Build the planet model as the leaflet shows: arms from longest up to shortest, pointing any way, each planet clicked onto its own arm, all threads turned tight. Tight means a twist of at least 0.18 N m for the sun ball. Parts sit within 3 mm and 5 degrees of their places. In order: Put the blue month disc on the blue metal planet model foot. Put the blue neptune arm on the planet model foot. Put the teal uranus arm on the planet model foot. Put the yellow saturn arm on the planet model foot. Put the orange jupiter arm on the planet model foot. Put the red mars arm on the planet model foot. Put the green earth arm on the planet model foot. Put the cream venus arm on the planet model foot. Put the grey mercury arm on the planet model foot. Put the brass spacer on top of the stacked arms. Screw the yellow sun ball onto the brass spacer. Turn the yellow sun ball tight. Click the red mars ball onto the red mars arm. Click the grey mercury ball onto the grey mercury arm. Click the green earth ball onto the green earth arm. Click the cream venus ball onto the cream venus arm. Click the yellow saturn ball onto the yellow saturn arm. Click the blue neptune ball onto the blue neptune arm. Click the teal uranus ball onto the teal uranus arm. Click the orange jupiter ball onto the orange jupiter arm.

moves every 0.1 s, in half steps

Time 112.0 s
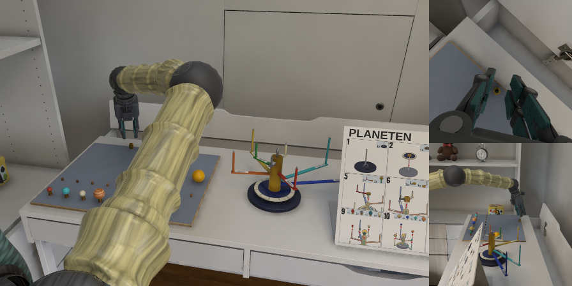C527 R424649563491594534597500524029e492568445

hold
hold
hold
R500520500
R500542500
R498550500
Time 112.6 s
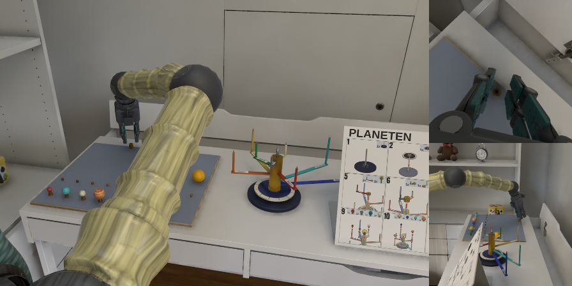C527 R424655564491594534597500524029e492570446

R498540500
R500522498
hold
hold
R498498500500500500471
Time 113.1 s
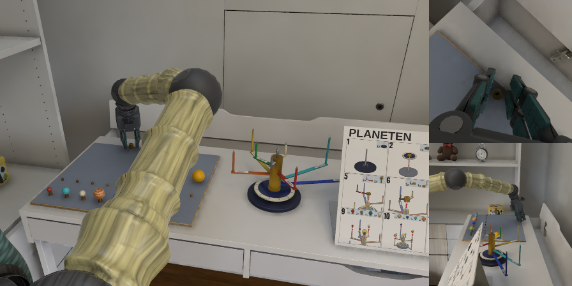C527 R424659563491594534597500524029e491572446

hold
hold
hold
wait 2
R502484498e504498500
R509468495e513486493
